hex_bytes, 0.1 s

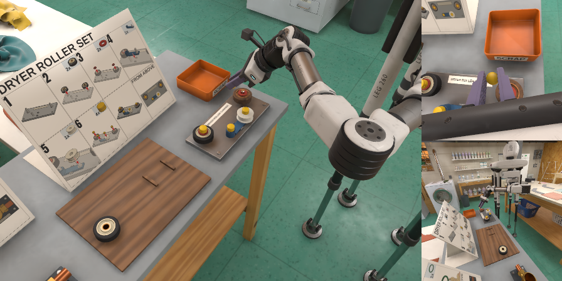R 67 670 832, -62 75 24, 35 -1 94, 20. Base. Camera 763, 0 74 67, 100 -1 0

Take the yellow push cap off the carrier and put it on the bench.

8957418BC84D7FE7ADFEE800800800
